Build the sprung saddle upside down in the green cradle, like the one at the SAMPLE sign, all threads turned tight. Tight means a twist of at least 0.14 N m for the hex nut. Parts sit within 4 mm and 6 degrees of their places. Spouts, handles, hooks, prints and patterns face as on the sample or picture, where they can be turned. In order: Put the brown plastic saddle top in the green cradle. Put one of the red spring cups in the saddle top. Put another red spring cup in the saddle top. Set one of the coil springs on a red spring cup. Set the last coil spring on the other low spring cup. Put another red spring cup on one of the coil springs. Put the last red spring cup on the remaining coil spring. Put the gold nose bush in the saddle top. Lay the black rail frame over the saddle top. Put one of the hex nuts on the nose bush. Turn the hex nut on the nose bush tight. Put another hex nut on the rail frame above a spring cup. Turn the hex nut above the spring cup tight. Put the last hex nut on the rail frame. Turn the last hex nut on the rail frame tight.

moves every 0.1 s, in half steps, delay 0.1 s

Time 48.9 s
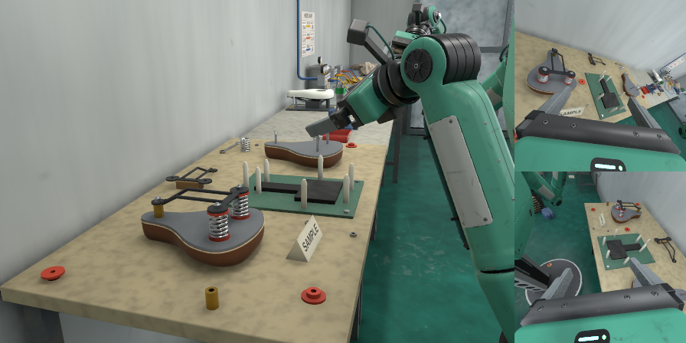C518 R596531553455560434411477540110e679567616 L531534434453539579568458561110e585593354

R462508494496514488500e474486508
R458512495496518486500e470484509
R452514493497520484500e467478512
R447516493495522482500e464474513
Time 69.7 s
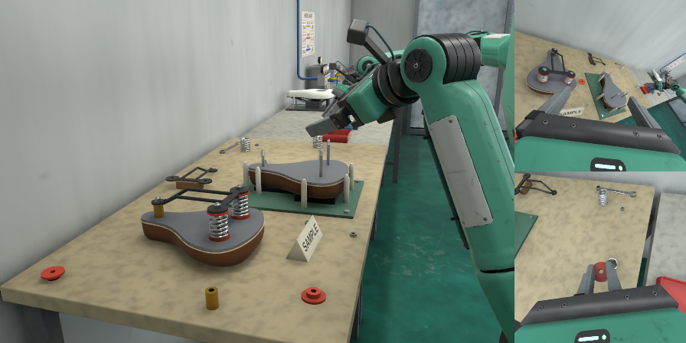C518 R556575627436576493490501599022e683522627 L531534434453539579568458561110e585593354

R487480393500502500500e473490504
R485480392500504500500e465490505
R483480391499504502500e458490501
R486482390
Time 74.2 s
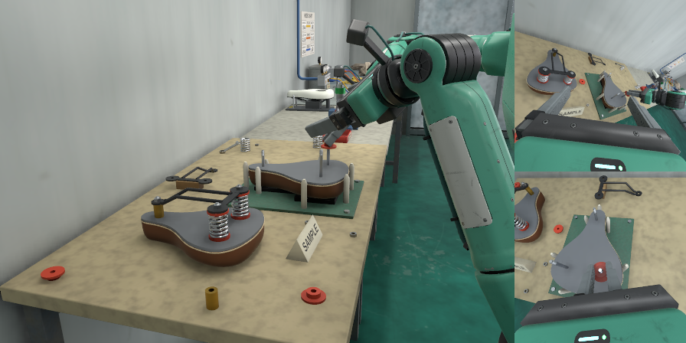C518 R543572527436577499500501600022e615521611 L531534434453539579568458561110e585593354

R503520499
R502532501
R502536501e501518503
R504538501e499518497
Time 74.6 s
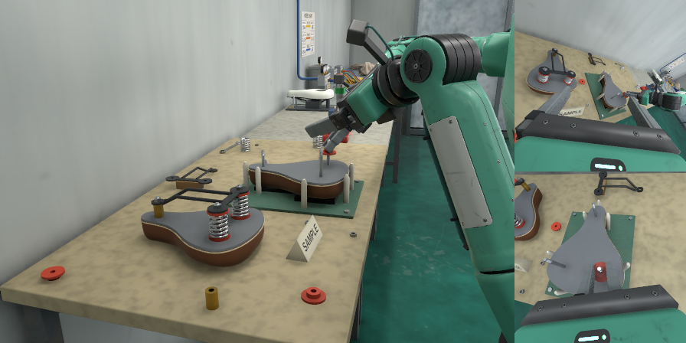C518 R543578527436577499500501600022e615525611 L531534434453539579568458561110e585593354

R504532499
R503522499
R502512501
R502504501
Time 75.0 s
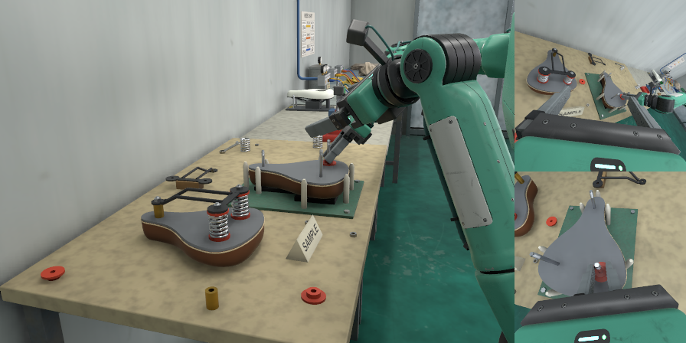C518 R543583527436577499500501600022e615528611 L531534434453539579568458561110e585593354

hold
hold
hold
R502498501500500500511
hold
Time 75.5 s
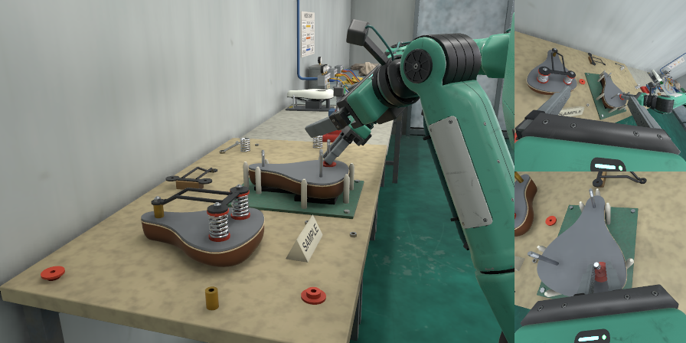C518 R543584527436577499500501600033e615528611 L531534434453539579568458561110e585593354

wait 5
L503498503
L503500509499500497500
L501502515497502495500
L501504521496502492500
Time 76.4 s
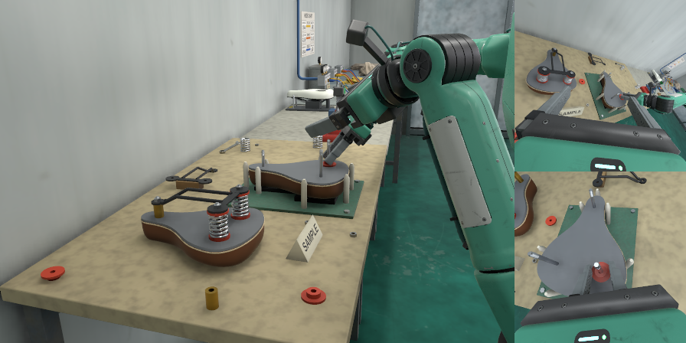C518 R543584527436577499500501600033e615528610 L531534435453540579567458561110e583592354

L501508528497502491500e473488504
L502510532496500488500e469486505
L503512535494500487500
L505516537492500487500
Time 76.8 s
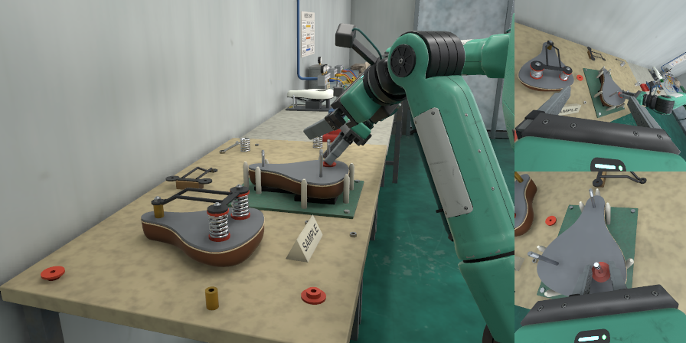C518 R543584527436577499500501600033e615528610 L531536441457546578564455562110e577588354

L504520539490498484500
L503524541487496483500e454462498
L502528539485494482500e455456496
L503532535483492482500e456454494
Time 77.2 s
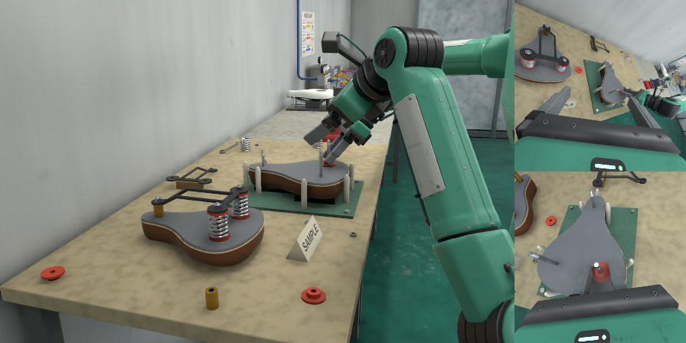C518 R543584527436577499500501600033e615528610 L531540449461555574559453566110e571583354

L503538528483490482500e459454495
L501542523480486483500e458448493
L498546514480482485500e464448494
L496548507477480486500e465444491
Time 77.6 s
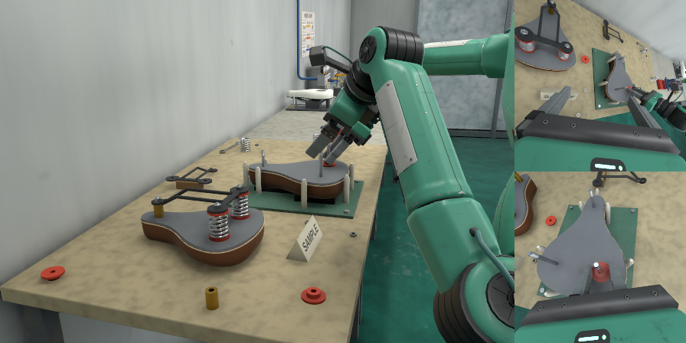C518 R543584527436577499500501600033e615528610 L530550456464571561545456578110e560570352

L494552498477476486500e470442490
L490552486477472488500e474444489
L487554475478468491500e480440485
L486554466477466493500e482440484
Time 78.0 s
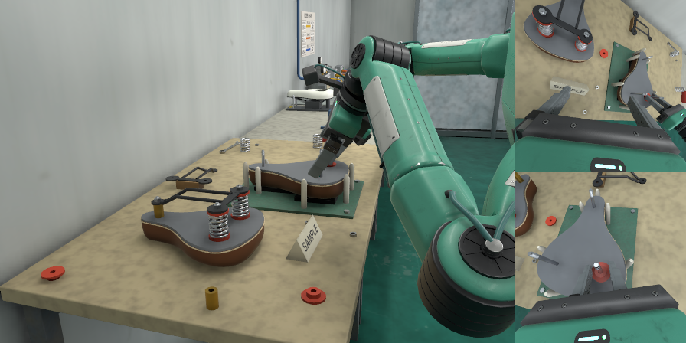C518 R543584527436577499500501600033e615528610 L528560455462582544528465589110e555561350

L485552457478464495500e488444486
L483550450478464497500e490444484
L481548441479464499500e497450484
L483544436480462502500e500454481
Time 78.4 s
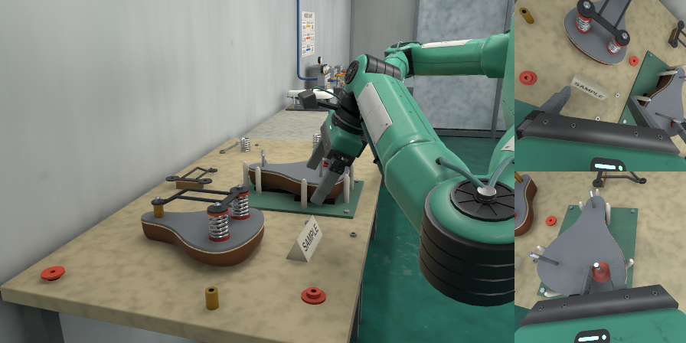C518 R543584527436577499500501600033e615528611 L524572446457588519501479598110e553548346

L485540430482462503500e504456482
L486534428484464503500e507456479
L488532427485464506500e509460480
L490526427487466506500e511468485
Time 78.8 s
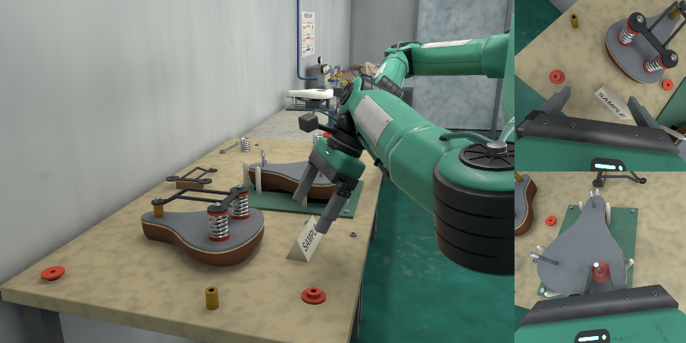C518 R543584527436577499500501600033e615528611 L520581432454589495475492596110e554538341

L493524430487468506500e511476485
L496520436489470507500e511478487
L498518441489474507500e508478488
L499514445492476506500e511482487
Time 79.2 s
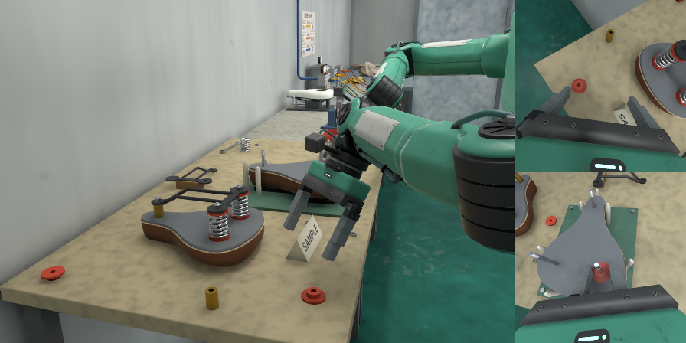C518 R543584527436577499500501600033e615528611 L518587415453585475450498587110e558531337

L500512454494480506500e510488489
L502508461494484504500e506486494
R504500501 L504506470494488504500e504492495
L503502478497490503500e504494495
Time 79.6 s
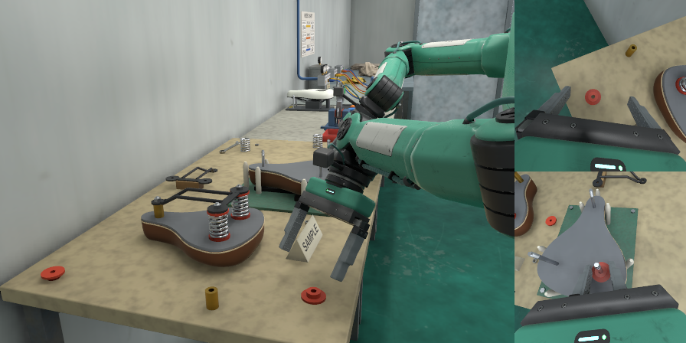C518 R543584527436577499500501600033e615528611 L518590407454582466440500580110e560529335

L504500487
hold
hold
L502498501
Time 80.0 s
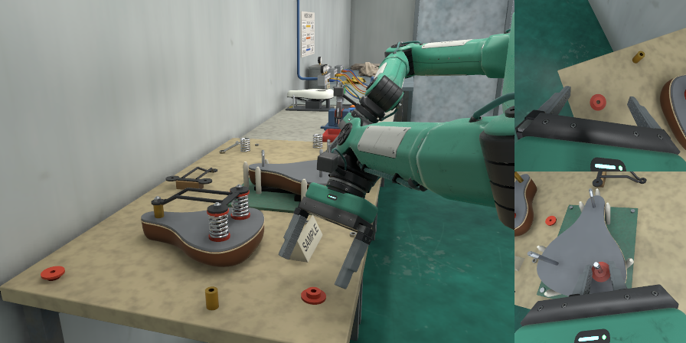C518 R543584527436577499500501600033e615528611 L518590403454581462436500577110e561528334

hold
L502498501
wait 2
L503496503
hold
L504496501499498502500
hold
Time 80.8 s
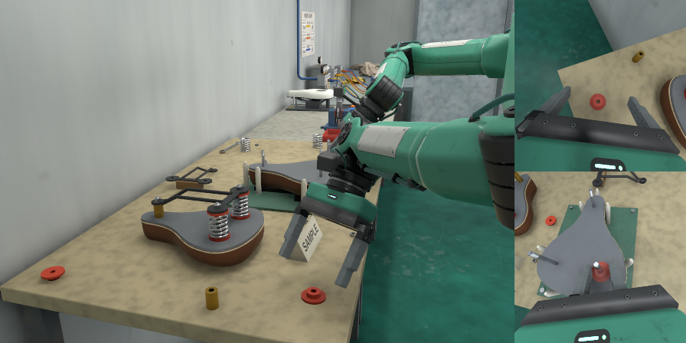C518 R543584527436577499500501600033e615528611 L518590403454580462436500577110e560528334

hold
L504506501500502500460
L503514503498502499460
L503526503498500499460
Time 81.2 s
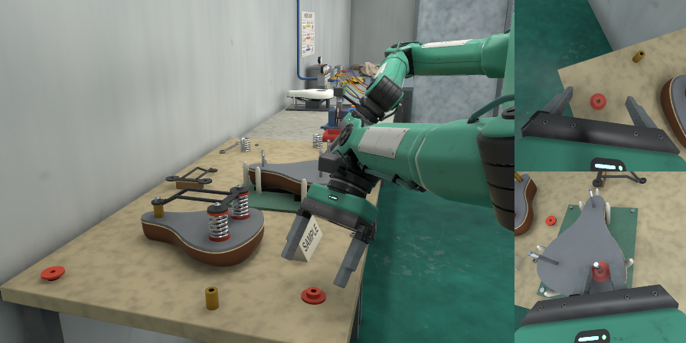C518 R543584527436577499500501600033e615528611 L519592404454580462436500577080e560528334

L503534503499500502464
L504534501
L502528501
L502516501500500500500
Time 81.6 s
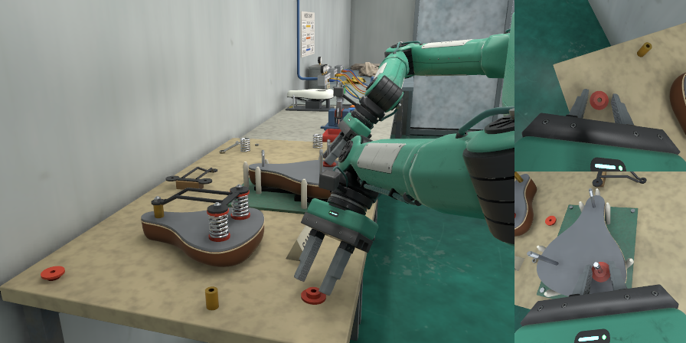C518 R543584527436577499500501600033e615528611 L519599404454580462436500577044e559531336

L502508501
L502502501
hold
hold
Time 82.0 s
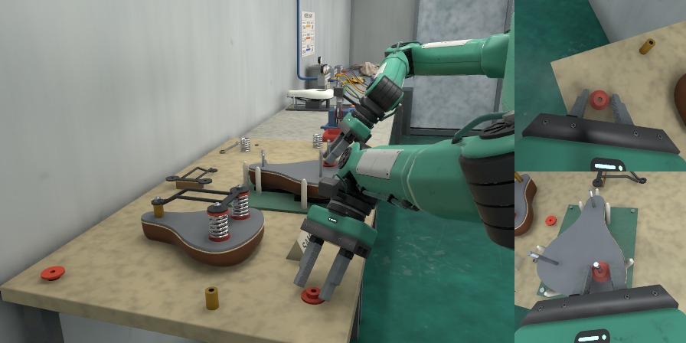C518 R543584527436577499500501600033e615528611 L518600404454580462436500577044e559531336

hold
L503498499500500500460
L502498501500500500460
L504498501500500500462
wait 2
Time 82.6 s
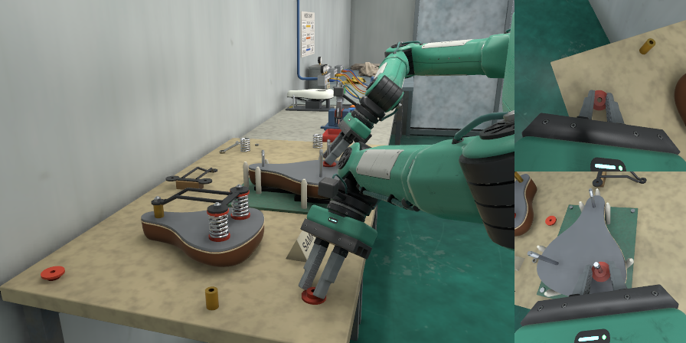C518 R543584527436577499500501600033e615528611 L519600404454580462436500577021e559531336

hold
R502488501 L502488501
R502474501 L503476505500502500500
R501450503 L505460518500506500500
R503432505e504456506 L507448538500508500500
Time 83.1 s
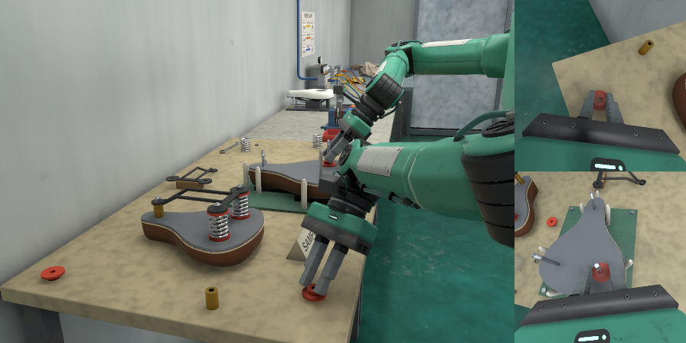C518 R543580527436577499500501600033e615525611 L519597405454580462437500578021e559530336

R503416516500502500500e512444508 L512444561500514500500e462488534
R503412528500506500500e523446514 L514444580500520500500
R505422550500510500500e541458524 L514446591499522502500
R508440572500514500500e554472528 L517450596500524500500
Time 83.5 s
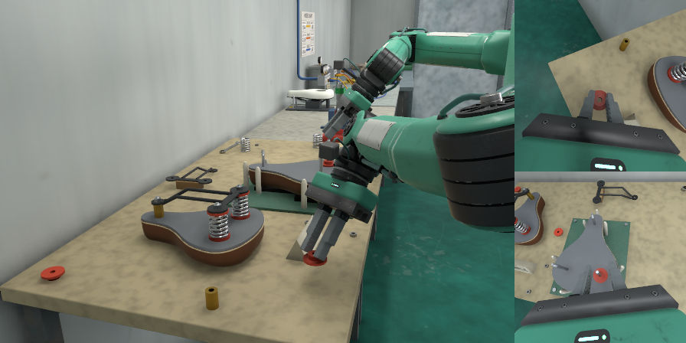C518 R543565530436577501502501600033e618517613 L520587416450580467445500584021e552529342

R509464594500518500500e567486533 L519452597500524500500
R511484607500520500500e575496533 L518454599500524500500
R511498615500522500500e580506533 L518456600500524500500e445468591
R511500615500522500500e575508527 L518458600500526500500e449438593
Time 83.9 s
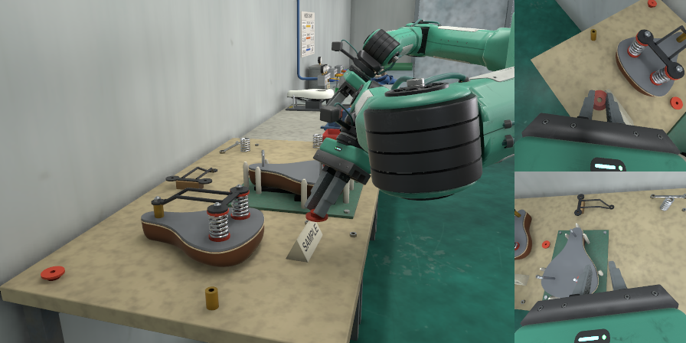C518 R544557548437577508514501599033e632513619 L524577436445580476460501592021e540527357

R513500616500522500500e573510522 L519460601500526500500e455426593
R513500616502522501500e568510518 L520464599500526500500e465436594
R513500616502524501500e563508514 L519466601501526498500e472456592
R511500613500524500500e558506510 L519468601503526499500e478470587
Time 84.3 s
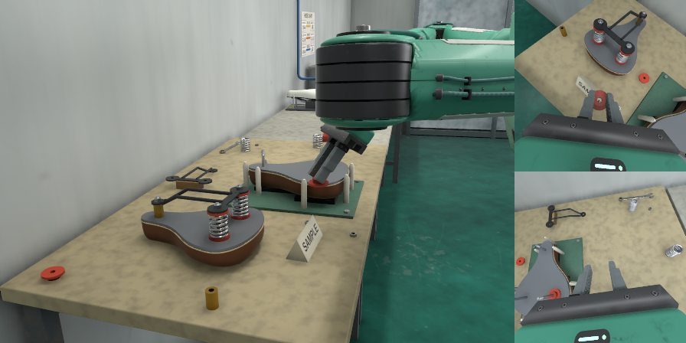C518 R546557573439577518530501596033e648514625 L527569457441580486478501598021e530514377

R511500613500522500500e554508509 L519472603502526501500
R512500611500522500500e546510507 L519474601500526500500
R511500613502524501500e541508505 L519478603500526500500
R511500613502524501500e533504502 L519482601502526501500
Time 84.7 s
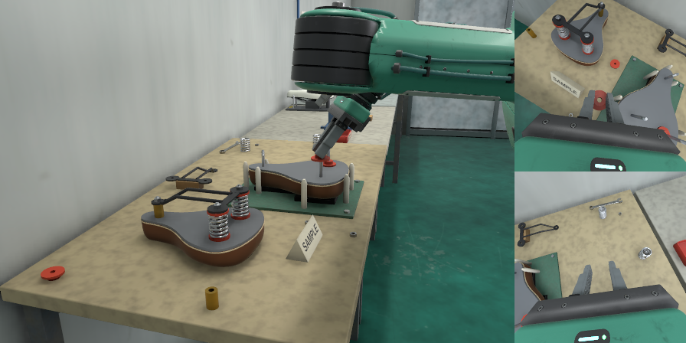C518 R548557600443577529547502588033e662516627 L531563482440580498499502600021e525507401

R512498611500522500500e529500501 L518486592502526501500
R513496609500522500500 L516492579502522501500
R513498603502522501500 L512504554502516501500
R510500592502520501500 L507512530
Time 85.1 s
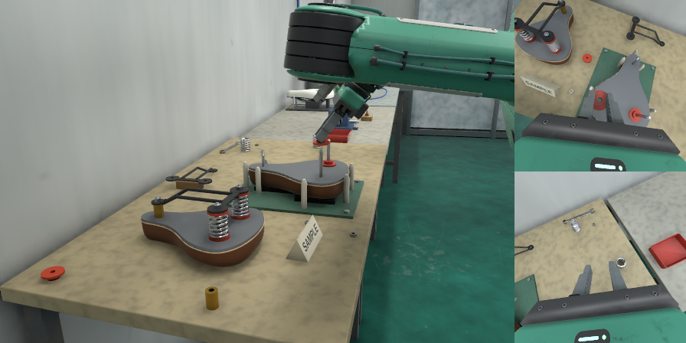C518 R550558624448577538561502579033e668517627 L534561501440580508516502599021e525507415

R508500566500514500500 L503514509501504498500
R505498537500508500500 L502510501
R503496516 L501504496
hold
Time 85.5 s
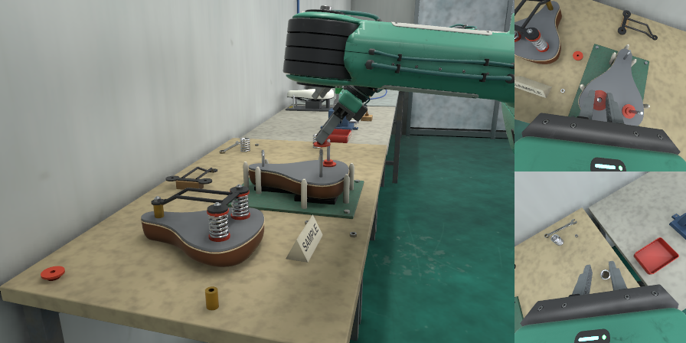C518 R551558637452577542568502574033e669517627 L535564504441580510519502598021e524509416

hold
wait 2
R499498496
R498498493 L500498494
hold
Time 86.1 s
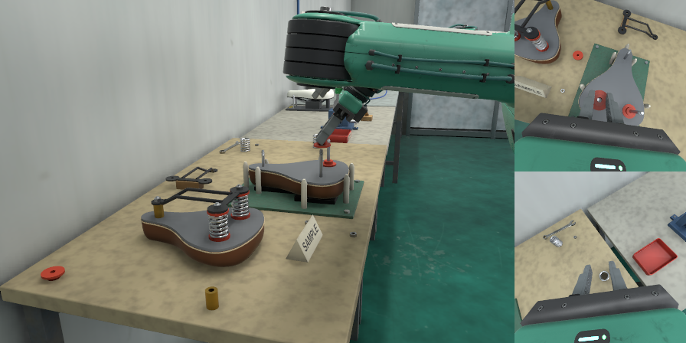C518 R551558637452577542568502574033e669517627 L535564504441580510519502598021e524509416

hold
R501496496
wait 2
L501500496
L501504496
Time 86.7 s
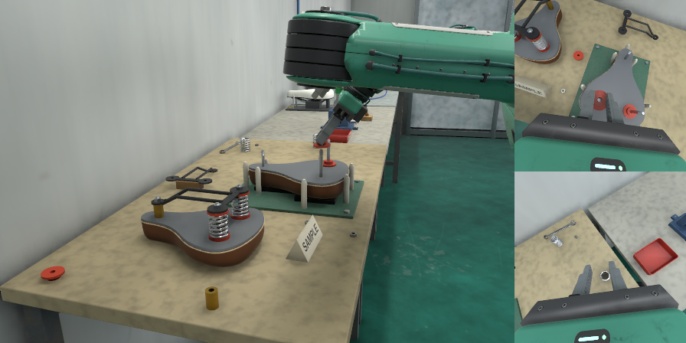C518 R551558637452577542568502574033e668517627 L535564503441580510519502598021e524509415

L501508498501500503500
L499510497
L501514498
L501518496
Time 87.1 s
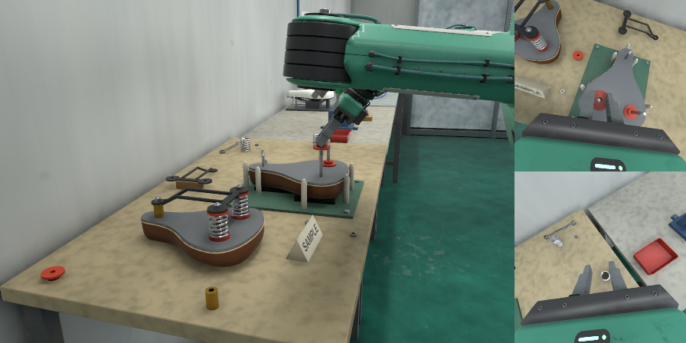C518 R551558637452577542568502574033e668517627 L534565503440580510519501598021e524510415

L501518498
L501518498
L501516496
L501512496
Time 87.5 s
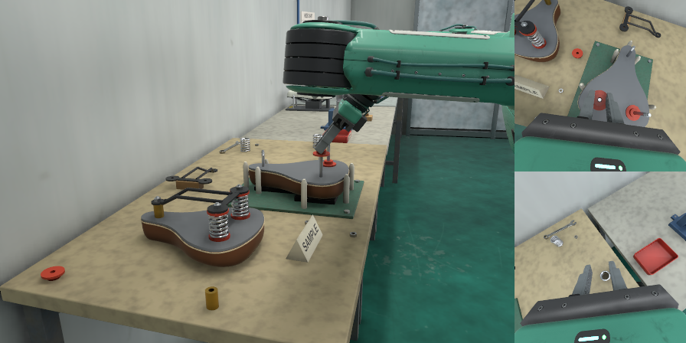C518 R551558637452577542568502574033e668517627 L534570503440580510519501598021e524513416

L501506496
hold
hold
L501508498
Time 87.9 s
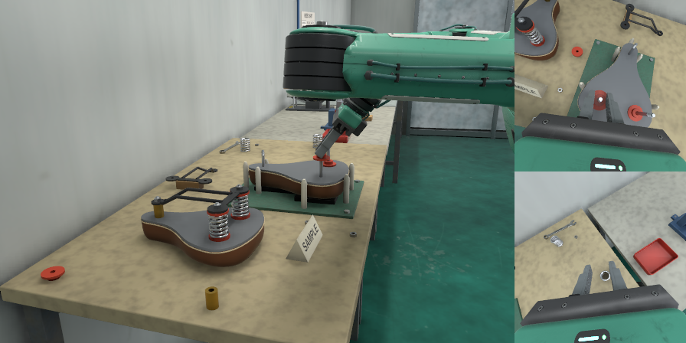C518 R551558637452577542568502574033e668517627 L534571503440580510519501598021e524513416

L501518498
L501530498
L501538498e499518504
L501538496
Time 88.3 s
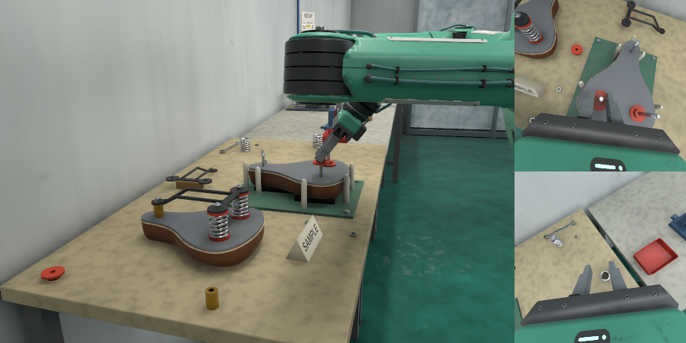C518 R551558637452577542568502574033e668518627 L534576503440580510519501598021e524517417

L503532497
L503522497
L501514498
hold
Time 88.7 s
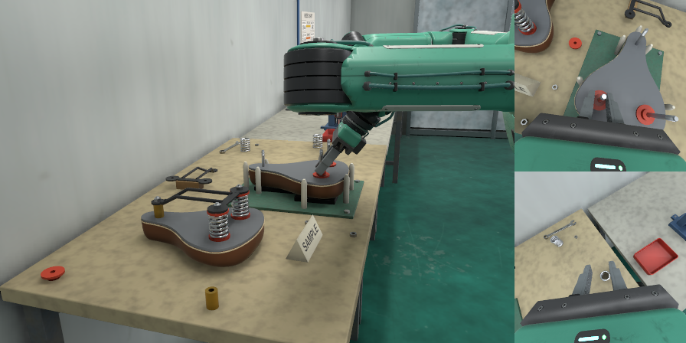C518 R551558637452577542568502574033e668518627 L534582503440580510519501598021e524519417

hold
hold
L501502498500500500510
hold
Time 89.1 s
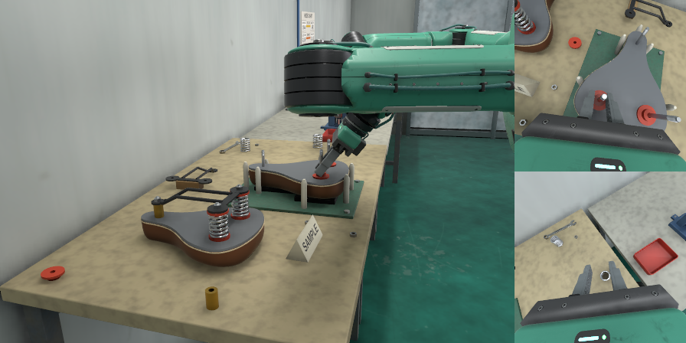C518 R551558637452577542568502574033e668518627 L534583503440579510519501598031e524520417

hold
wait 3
R490498497500500500524 L503490497
R476500496502498501500 L501478496
R449506494502494501500 L495458496500498500500
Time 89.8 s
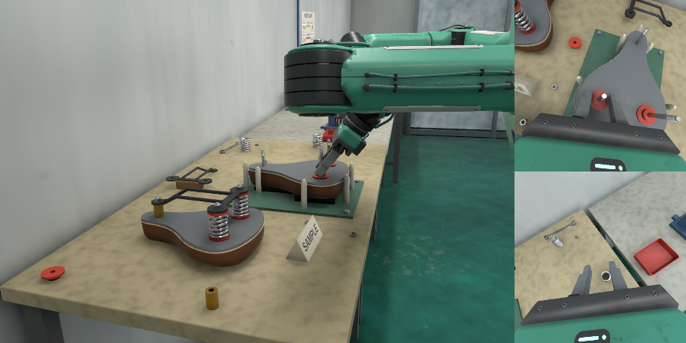C518 R548559637452577542567502574056e666518627 L534581503440579510519501598031e524519417

R429512491502492501500e434496495 L487440494
R415516491500492500500e421494491 L474432489500494500500
R406518490501490503500 L459434482500492500500
R406524490501490503500 L441446474501488503500e501468458
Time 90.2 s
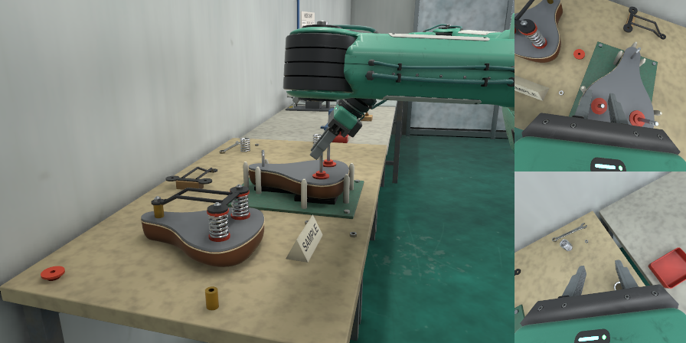C518 R533562636449576540563501577057e655517626 L530570502440579508516502599031e524513414

R408528491501490503500 L425460471501486503500
R410532492501492503500 L416472468501484504500
R410538492502492501500 L410478466501484504500
R412538492502490501500 L410480466501484504500
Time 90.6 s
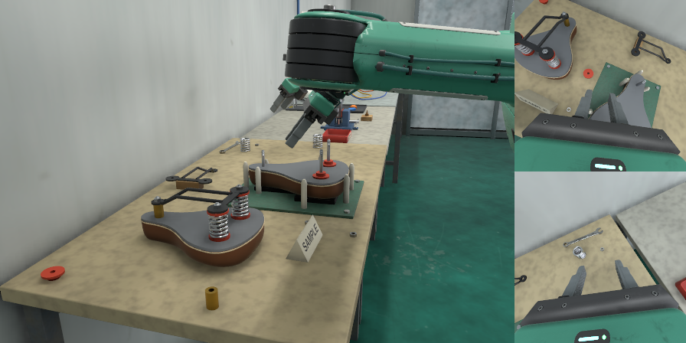C518 R511569635446575537557501582057e633520620 L512562495438578502504501600031e525508404

R415542491501490503500 L413480465501482503500
R416546492501492503500 L418482467501484503500e503494478
R423546492501492503500 L428484470501486504500
R435546493501492503500 L446488478499490504500
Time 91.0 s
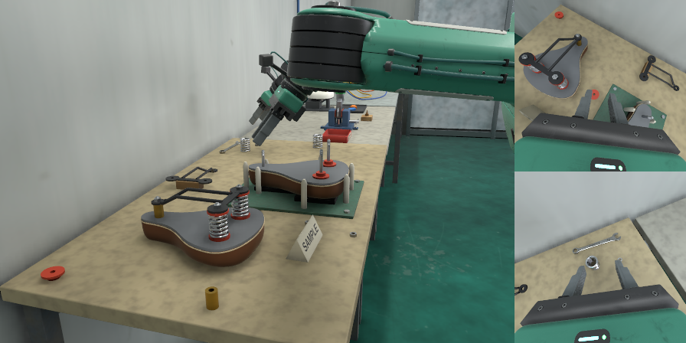C518 R495578633443575534553501585057e620524614 L496558489437577495494501600031e525508399

R451542495 L467494485499492502500
R474530496 L487496494
R490518497500498500500
R500506500
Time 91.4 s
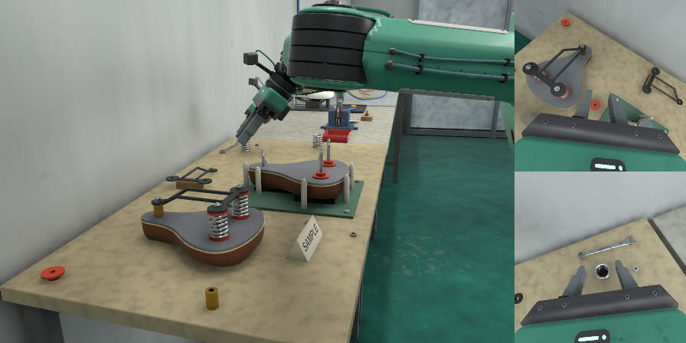C518 R485586633442574533550501587057e610530606 L489558487436577492489501599031e525507398

L503498499
hold
hold
R503498497
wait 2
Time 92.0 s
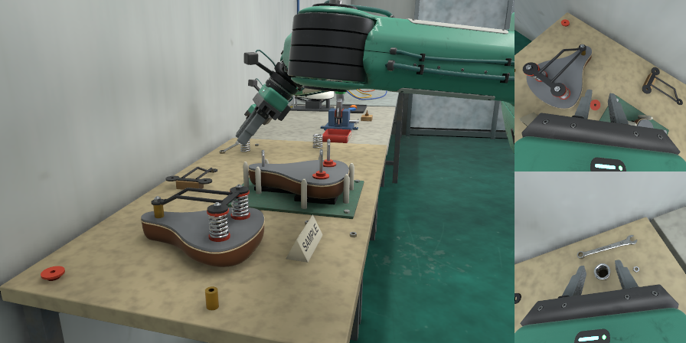C518 R485587633441574532549501587057e609531606 L489557487436576492489501599031e525507398

hold
R503504499 L503498499
R500514500
R500528500501500503500
R501538498
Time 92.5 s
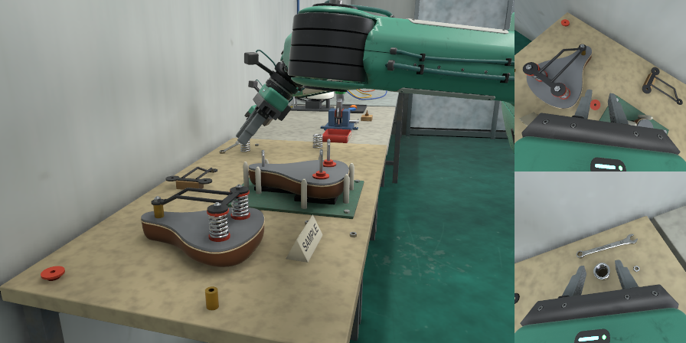C518 R485589633441574532549501587057e609533605 L490557487436576492489501599031e525507398

R503540499
R503532499
R503522497 L503498499
R503510497
